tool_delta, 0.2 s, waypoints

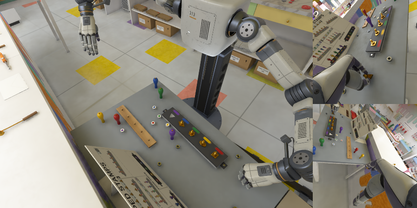R -327 525 827, 0 100 0, 7 0 -100, 96, tips 15 -12 123, 21 106 124, 4 106 125, -13 107 122, -28 104 102. L 309 754 236, -3 100 0, 99 3 -12, 4, tips 15 -32 125, 16 -58 126, 6 -44 74, -10 -41 66, -22 -39 60. Base. Camera 1638, -4 77 63, 100 5 0

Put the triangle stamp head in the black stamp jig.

R500500500r500500500 L500500495500500500496t501491498i501507498m500500495r500500496l501499496 B500500500
